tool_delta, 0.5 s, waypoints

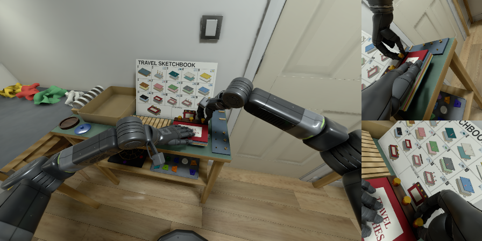R 102 380 413, -7 100 0, -39 -3 92, 6, tips 8 37 123, 25 59 125, 7 57 125, -10 43 56, -22 41 51. L -30 426 285, 9 99 8, -77 12 -62, 30, tips 56 -104 75, 27 -143 96, 4 -154 102, -18 -145 98, -40 -123 85. Base. Head 4 33. Camera 1258, -1 68 73, 100 1 0

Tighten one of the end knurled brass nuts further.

R500500500501500454507t500494500i500505500m500506500r500500500l501499501 L500504510492501500485t500500500i500499500m501519517r500501501l500501501 B500500500
